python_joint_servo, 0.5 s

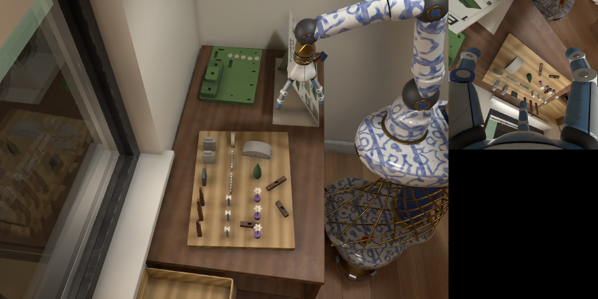R joints 14 8 5 105 -1 67 -98, 451 -58 313, 0 0 -100, 0 100 0, 142, tips 0 -82 147, 71 41 147, -71 41 147. Torso joints 547. Base. Camera 741 902 1299, -2 -61 -79, -100 8 -4
arm.servo_j([0.236, 0.139, 0.096, 1.830, -0.014, 1.172, -1.706])
arm.gripper.move(0.142)
arm.move_thumb(0.000, -0.082, 0.147)
arm.move_index(0.071, 0.041, 0.147)
arm.move_middle(-0.071, 0.041, 0.147)
torso.move(0.547)
base.move(0.000, 0.000, 0.000)

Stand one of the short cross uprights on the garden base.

arm.servo_j([0.239, 0.135, 0.094, 1.834, -0.013, 1.172, -1.712])
base.move(0.056, 0.029, -0.205)
